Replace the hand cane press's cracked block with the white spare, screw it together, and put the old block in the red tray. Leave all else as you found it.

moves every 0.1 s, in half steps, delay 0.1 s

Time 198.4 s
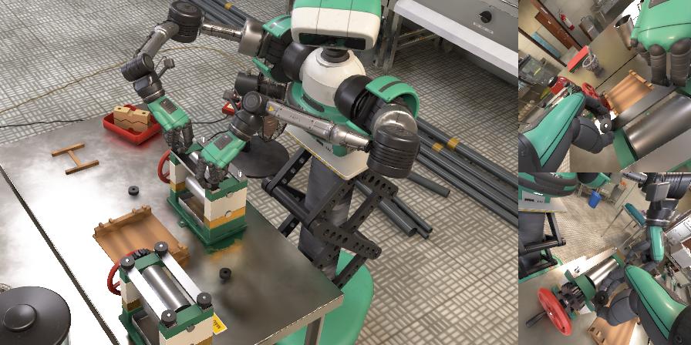C538 R466749585500600501575500434021t515529624i524566625m505564625r490543556l478541551e462705679 L493749553501600499592500538022t516471624i524435625m506434625r490457556l478458551e591700520

R499500503498596501500t502515496m500492497e514472575 L502502499502600499500t500489497m500507498
R502502503499596498500t502516495i498490497 L501502497501594502500t500487497
R502500503499596498500t503519494i498489497m500490496 L501500497501560502500t500486496i499508498m500508497
R501500502500590500500i498488497e523452531 L501500497501524502500
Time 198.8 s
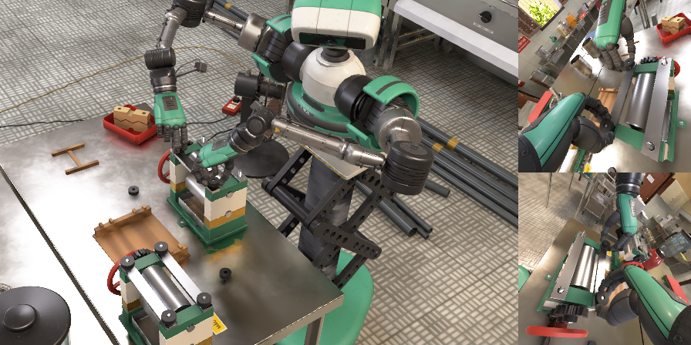C538 R466749585501600501509500400020t514529624i524565625m506564625r490543556l478541551e465700692 L493749553500600500597500478021t516471624i524436625m506435625r490457556l478458551e596706517

R501500502498558501500t504520494
R503500501498524501500 Lt500486496m500507498
Rt504519494 L500500500502500499500t500487497
Rt504517495i498489497 Li498507498
